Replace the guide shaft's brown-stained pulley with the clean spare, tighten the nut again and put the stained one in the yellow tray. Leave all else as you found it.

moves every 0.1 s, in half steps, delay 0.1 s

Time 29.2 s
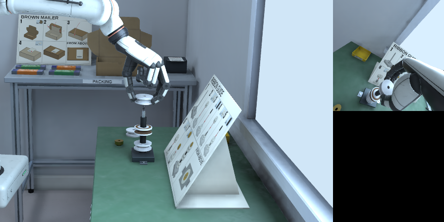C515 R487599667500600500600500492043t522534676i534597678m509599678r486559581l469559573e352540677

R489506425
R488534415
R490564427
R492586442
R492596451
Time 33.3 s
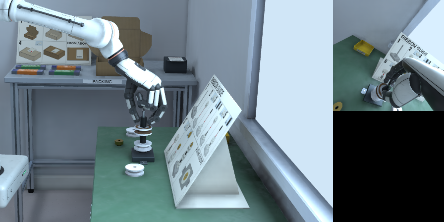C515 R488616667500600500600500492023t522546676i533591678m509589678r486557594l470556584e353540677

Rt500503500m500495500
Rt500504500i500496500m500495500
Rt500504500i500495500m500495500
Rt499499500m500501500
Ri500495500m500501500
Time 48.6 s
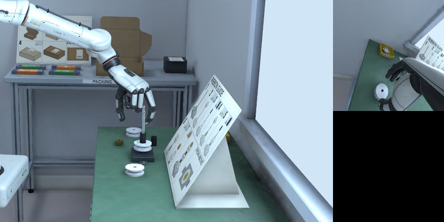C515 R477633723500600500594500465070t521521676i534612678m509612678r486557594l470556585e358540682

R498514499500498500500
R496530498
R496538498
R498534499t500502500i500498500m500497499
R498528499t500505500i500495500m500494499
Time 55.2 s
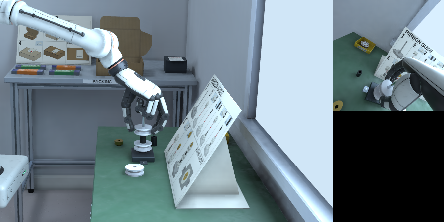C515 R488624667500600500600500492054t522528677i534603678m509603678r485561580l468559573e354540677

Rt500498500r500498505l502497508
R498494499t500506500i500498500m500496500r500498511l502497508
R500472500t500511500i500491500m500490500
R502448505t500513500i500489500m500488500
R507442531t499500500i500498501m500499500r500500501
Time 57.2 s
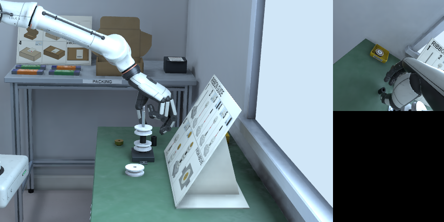C515 R496633696500600500600500492036t521538677i534595678m509595678r486557594l469556585e365541680

R498532499t500506500i500496501m500494500
R498522499t500506500i499494500m500494500
R498510499t500505500i499492500m500494500
Rt500505500i500493500m500494500
Rt500505500i500493500m500494500
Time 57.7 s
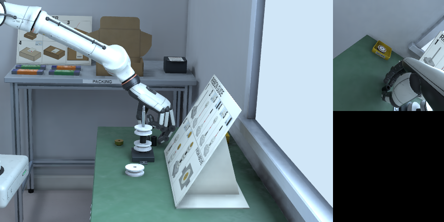C515 R496641696500600500600500492024t522544677i534590678m509589678r486557594l469556585e367541680

Rt500505499i500493499m500494499
Rt500505499i500493499m500494499
Rt499500500i500494500m500499500
Rt500505499i499499499m500498499r500500499
Rt501512496i499497498m500495497r500500496l501500497
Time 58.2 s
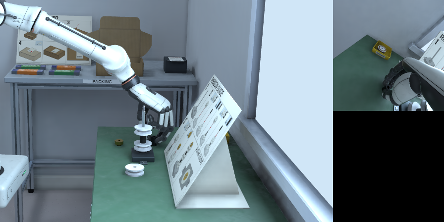C515 R496641696500600500600500492010t522549677i534579678m509581678r486557594l469556585e367541680

Rt502517494i499495497m500493496l501501496
Rt501512496i499495498m500494497r500500496
R498496499r500500496l501501496
R499478497t501511497i498494498r500500496
R497456494t501512497r500501496l501501497
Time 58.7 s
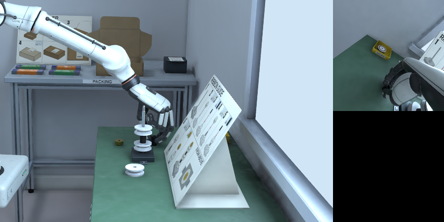C515 R496641696500600500600500492008t522551676i534580678m509582678r486557589l470557581e367541680

R494428481t501513496m499493497r500501496l500501497
R491408469r500501496l500501497
R488402458t501515495i499492497m500492496r500501496l500501497
R485402450t501516495l500501497
R485406447r499502498
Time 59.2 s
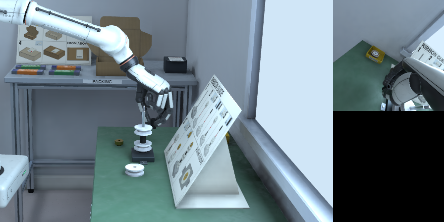C515 R494622690500600500600500492008t522551676i534580678m508581678r486558582l470558575e360540678

R486402445
R486404445r499502499
R486410443
R484428440
R484456440
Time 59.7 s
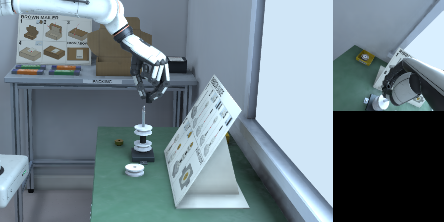C515 R490597676501600500600499493008t522551676i534579678m509582678r485561580l469559573e354540678

R487500455
R492532476
R497532489
hold
hold
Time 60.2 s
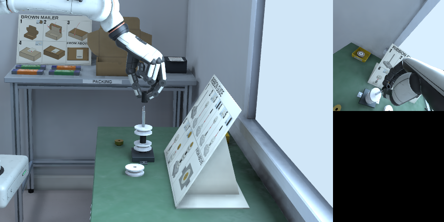C515 R488596666500600500600500493008t522551676i534579678m509582678r485561580l469559573e353540677

hold
R497504501
R495508502
R495510502
R497508501
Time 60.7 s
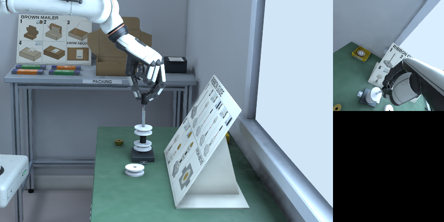C515 R487598667500600500600500492008t522551676i534579678m509582678r485561580l469559573e352540677

R498510499
R498510499
R498506499
hold
hold
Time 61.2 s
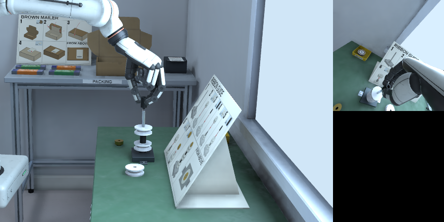C515 R487600667500600500600500492008t522551676i534579678m509582678r485561580l469559573e352540678

R498510499t502516495m499491496
R498522499
R498530499
R498534499
R498542499
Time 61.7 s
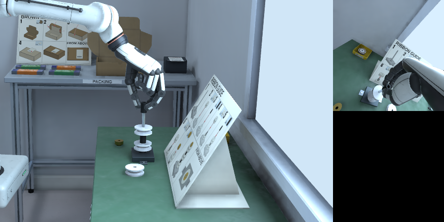C515 R487605667500600500600500492008t522551676i534579678m509581677r485561580l469559573e352540678

R497548501
R497538501
R498526499t501512497i498494498m500494498
R498512499t501504499i499498499m500498499
R498506499t500499500i500501500m500501500
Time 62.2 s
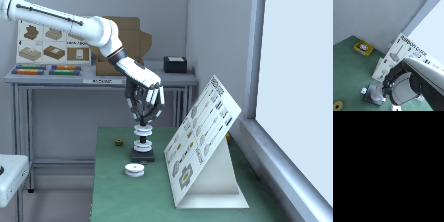C515 R487615666500600500600500492008t522551676i534579678m509581678r485561580l469559573e352540677

Ri500501500m500501500
Rt500499500i500502500m500502500
Rt500498500i500502500m500502500
Rt500494500i500507500m500506500r500499502l500499502
Rt500491500i500511500m500509500r500498506l500500504
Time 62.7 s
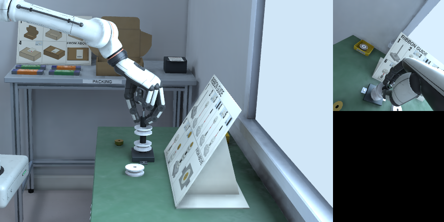C515 R487616666500600500600500492013t522549677i534582678m509584678r485561580l469559573e353540677

Rt500494500i500508500m500507500r500499504l500499505
Rt499497500r500498509l502496505
R500494500t499498500i500502500m500502500l502497505
R498474499t500493500i500507500m500507500r500499507l501499505
R497456496t500488500i500512500m500512500r500500503l500501504
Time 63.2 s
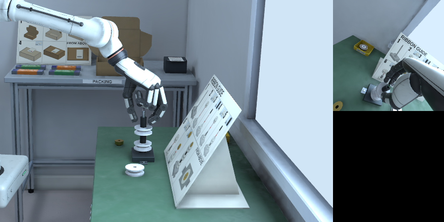C515 R487615667500600500600500492032t521540676i534593678m509594678r486557591l470555581e353540677

R497460480t500484500i500515500m500515500r500500502l500500503
R495480461t500487500i500513500m500512500
R494518443m500507500
R493548431
R491564426
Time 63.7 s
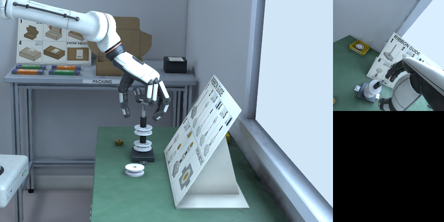C515 R486612657500600500600500493069t521522677i534612678m509612678r486557594l470555585e352540677

R489566425
R490566427
R489562429
R491552439
R493540453
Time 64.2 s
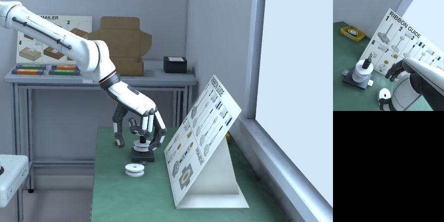C515 R484629637500600500600500493070t521521677i534612678m509612678r486557594l470555585e359540674

R496522478
hold
R498498499
hold
R498500499
R498514499
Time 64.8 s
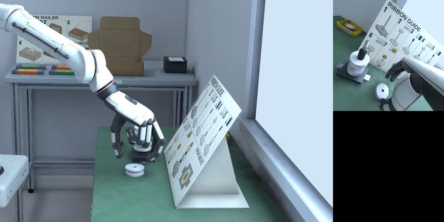C515 R484633633500600500600500492070t521521677i534612678m509612678r486557594l470555585e361540673

R499528497
R499536497
R498536499t500505500i499497500m500497500
R498530499t500507500i499495500m500495500
R498522499i500495500m500495500
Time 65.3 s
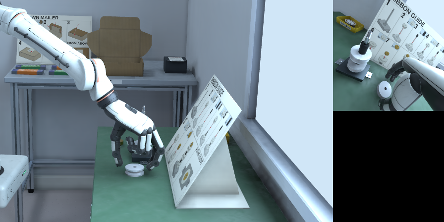C515 R484640632500600500600500492069t521521677i534612678m509612678r486557594l470555585e364541671

R497510501t500504500i500495500m500495500
Rt500503500i500495500m500495500
Rt500503500i500495500m500495500
Rt500503500i500495500m500495500
Rt500504500i500496500m500495500
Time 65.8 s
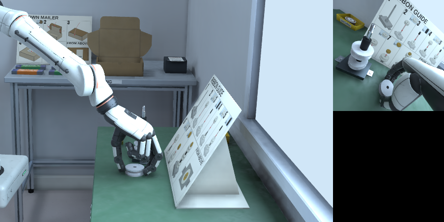C515 R484644632500600500600500492052t522530677i534603678m509603678r486557594l470555585e364541671

Rt500499500i500496500m501500500
Ri500495500m500501500
Rt500504499i500499500m500498499
Rt501512498i500498499m500494498r500500497l501500498
Rt501518497i499495499m500492498r500500496l501501496
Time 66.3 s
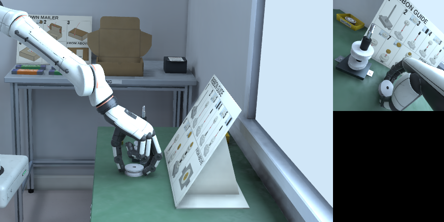C515 R484644632500600500600500492049t522529677i534599678m509601678r486557594l470555585e364541671

Rt501518497i499493499m500491498r500500496
Ri499492499r500500496l501501496
R500496500i499492498m499490497r500500496l501501497
R499480502r500501496l501501497
R500456504r500501496l500501497
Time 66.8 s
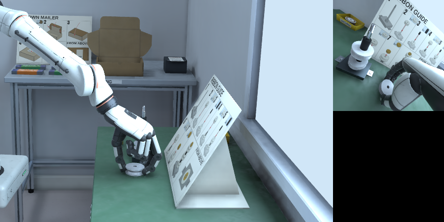C515 R484644632500600500600500492044t522534676i534598678m509600678r486557588l470557579e364541671

R502426519
R503410533r500501496l500501497
R505404547
R506402557r499501497l500501497
R507404560
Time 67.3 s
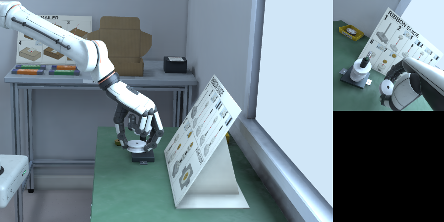C515 R484625639500600500600499492044t522534676i533598678m508599678r486559582l470559574e358540675

R507406560r499502498
R506406562
R505408564
R507430565
R508456567
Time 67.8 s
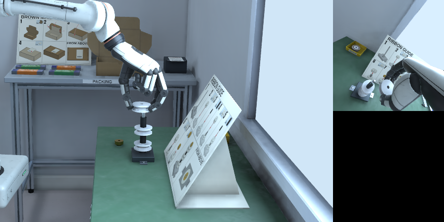C515 R486599655500600499600500492044t522534676i533598678m508599678r485560580l469559572e353540677

R506500550
R501532528
R500532509
Rt500516497r500501499
hold
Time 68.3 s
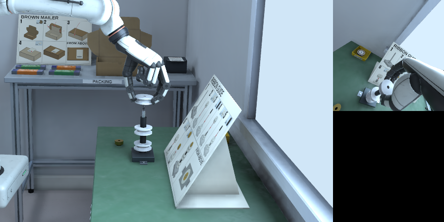C515 R487599666500600500600500492044t522534676i533598678m508599678r485560580l469559572e352540677

hold
R497502501
R497506501
R499508502
R500510500
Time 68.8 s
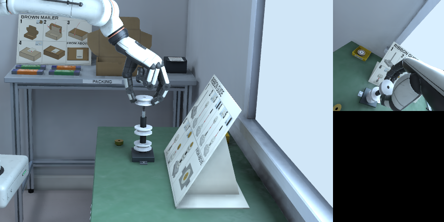C515 R487600667500600500600500492044t522534676i533598678m508599678r486561579l469559572e352540677

R498512499
R498510499
R498504499
hold
hold
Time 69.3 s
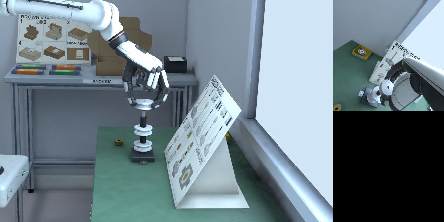C515 R487603667500600500600500492044t522534676i533598678m508599678r486561579l469559572e352540677

R498508499
R498518499
R498524499
R498522499
R498520499
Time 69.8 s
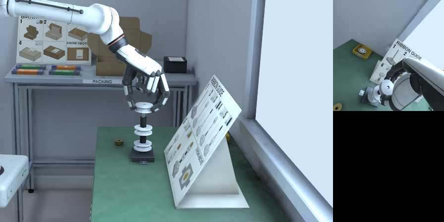C515 R487606667500600500600500492044t522534676i533598678m508599678r486561579l469559572e352540677

R497518501t500512497i499495499m500493498
R498510499t500504500i500498500m500498500
Rt500499500i500501500m500501500
R498500499t500499500i500501500m500501500
Rt500499500i500502500m500502500
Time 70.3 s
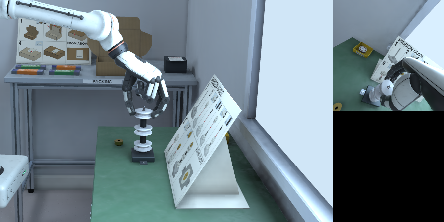C515 R487610666500600500600500492046t521532677i534599678m508600678r486561579l469559572e352540677

Rt500498500i500502500m500502500
Rt500495500i500506500m500506500r500499502l500499502
Rt500492500i500508500m500508500
Rt500494500i500507500r500497508l501497507
Rr500498506l501498504
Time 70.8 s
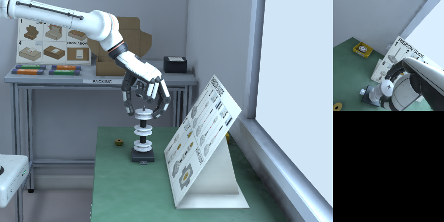C515 R487610667500600500600500492059t521526677i534606678m509607678r486560581l469558574e352540677

R500494500t500506500i500497500m500496500r500498511l501498509
R497474501t500507500i500492500m500490500
R495454506500498500500i500495500m500495500r500500505
R481442524500490500500t500505500i500495500m500495500
R465448542500480500500t500501500i500499500m500499500
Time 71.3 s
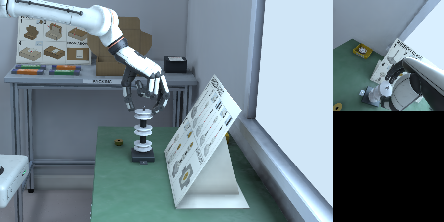C515 R487607667500600500600500493052t521529677i534603678m509603678r486557594l470555584e352540678

R450472562500476500500t501506499i500497500m500496499r500500498l501500499
R444504573500476500500t500501500i500500501m500499500r500500499l501500500
R451540565502476501500t500507499i500497500m500496499r500500498l500500499
R459566549502474501500t500499500i500499500m501500500r500500501l500500501
R467586537502474501500
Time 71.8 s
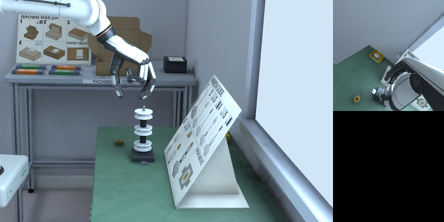C515 R475602683501600499599499513043t521535676i534600678m508599678r486557593l470555584e340540678

R475592532504474502500
R476594528504474502500
R478590525502476501500
R480576521502482501500
R485560517502486501500
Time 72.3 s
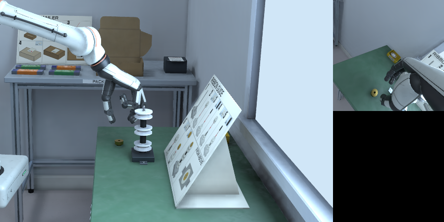C515 R469626692500600499593500537044t522534676i534599678m509599678r486557594l470555585e339540678

R492532507
hold
R498500499
hold
hold
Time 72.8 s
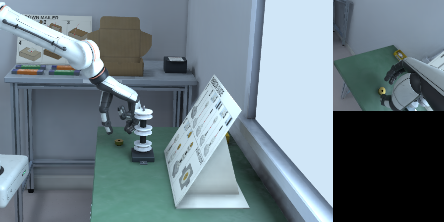C515 R467634694500600500590500543044t522534676i534599678m509599678r486557594l470555585e341540678

hold
R496522498500498500500
R496544498t500501500i500497500m499498500
R499548497t500504500i500495500m499496500
R499534497i500494500m500496500
R498518499t500503500i500494500m500496500
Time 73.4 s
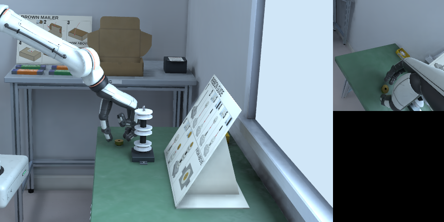C515 R466640694500600500590500544042t522534676i534597678m509598678r486557594l470555585e343540678

R498504499t500503500i500494500m500496500
Rt500503500i500494500m500496500
Rt500503500i500494499m500496500
Rt499503500i500494499m500496500
Rt499504500i500495500m500496500
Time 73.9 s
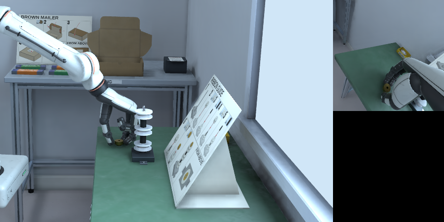C515 R466644694500600500590500544027t522540676i534587678m509591678r486557594l470555585e344540678

Rt500504500i500496500m500496500
Rt500499500i500502500m500495500
Rt501506499i499498499m500498499r500500499l500500499
Rt501512497i499495498m500496498r500500496l501500496
R500496500t501510498i499496499m500498498l501501496
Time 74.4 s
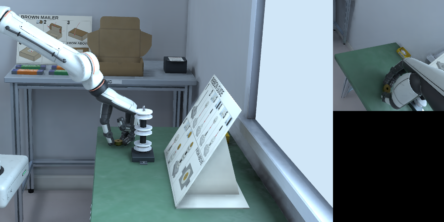C515 R466644694500600500590500544023t521541677i534584678m509586678r486557594l470555585e344540678

R501480498i499496499m500497498r500500496l501501496
R502460496500498500500t500510498i499495499m500496498r500500496l501501496
R506436489500494500500t500511497i499494498m500494498r500500496
R511416483500490500500t501512497i499493498r500501496l500501497
R519406476500488500500t501514496m499493498r500501496l500501497
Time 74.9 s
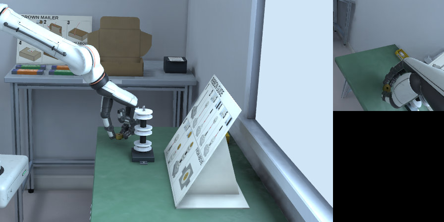C515 R467636693500600500589500545020t521544676i534583678m509587677r486557587l470557578e342540678

R525406470500488500500t501516495i499492497m499493497r500501496l500501497
R526408466501490503500r499501496l500501497
R526406464501490503500t501516495i498491497m500491496r499501497
R526406464499488502500r499502498l500501498
R527406465500488500500
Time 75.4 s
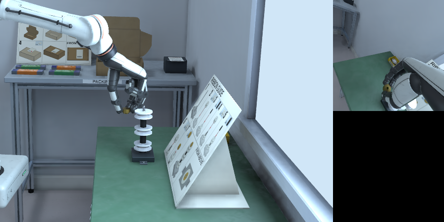C515 R473611685501600500584499554019t521545676i534582677m508587678r486558581l469558573e346540678

R531414462502488501500
R536428453501488503500m500491497r500502499
R546464441499490502500
R549506435500490500500
R537536450500492500500
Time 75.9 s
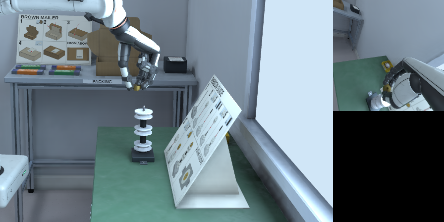C515 R480591675501600500578499563019t521545676i534582678m509587678r486561579l469559572e361540675

R518546473500496500500
R505530491500498500500
hold
hold
hold
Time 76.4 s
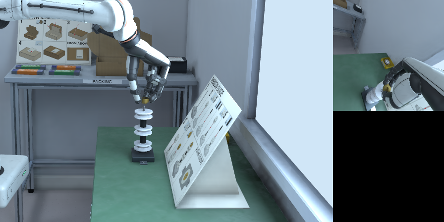C515 R488599666500600500574500567019t521545676i534582678m509587678r486561579l469559572e369542672

R498504504
R497508505
R496510503
R497510501
R500508500
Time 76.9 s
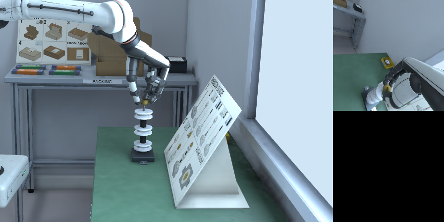C515 R487600667500600500575500567019t521545676i534582678m509587678r486561579l469559572e368541672

hold
R497502501
R496502503
R496500500
R497498496
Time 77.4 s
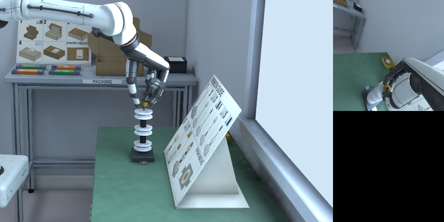C515 R487602667500600500575500567019t521544676i534582678m509586678r486561579l469559572e368541672

R499500497
R500504500
hold
hold
hold
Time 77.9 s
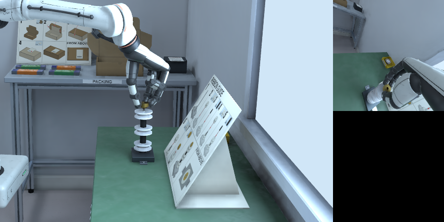C515 R487602667500600500575500567019t521544676i534582678m509586678r486561579l469559572e368541672

R497504501
R497508501500504500500
R498506499498528499500
R499500502498554499500
R497500501498564499500
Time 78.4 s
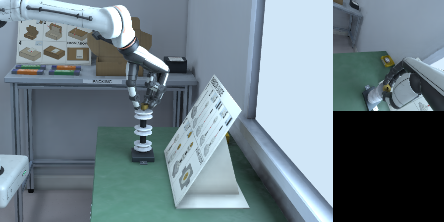C515 R487604667500600500577500563019t521544676i534581677m509586678r486561579l469559572e366541673

R497498501498562499500
R497500501498558499500t504517496
R497500501498556499500
R497498501498550499500t503513497i499494498m500493497
R497498501498532499500t501504499i500498499m500497499
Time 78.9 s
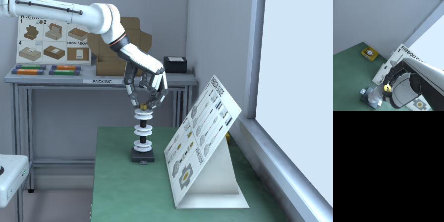C515 R488604667500600501600500507019t520544676i534581678m509587678r486561579l469559572e354540677

Rt499499500i499500500m500500499
R497498501t500498500i499501500m500501500
Rt500498500i500502500m500501500
Rt500498500i500502500m500502500
Rt500495500i500507500m500506500r500499502l500499502
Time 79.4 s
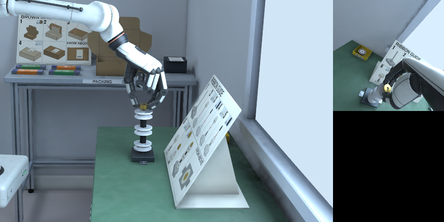C515 R488604667500600500600500493023t520542676i534584678m509589678r486561579l469559572e352540678

Rt501492500i500515500m500510500
R501498498t502495500i500512500m500507500r500497508l500499506
R512498495i500506500r500498506l502496506
R524498497r500496506l501498507
R529500513r500498505l501499506
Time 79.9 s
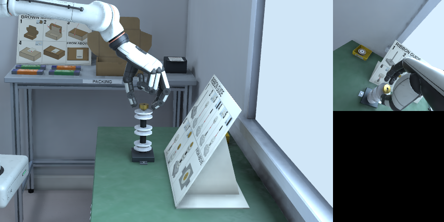C515 R488603667500600500600500493042t521535676i534598678m509599678r486558586l469556578e353540677

R531500527
R538500522t502507500r500500503l501500503
R544500502t501509499r500501502
R538498479t499510499r500501502
R523498460499500497500t497507499
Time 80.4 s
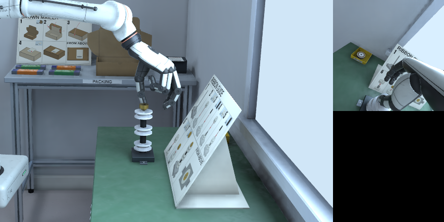C515 R497603671499600500600501493047t524530677i534598678m509599678r486556592l470555584e363540677

R500498453t495504499
R479500458t496500500
R463498476t497497500
R453498496t498495501
R458498521t500492501
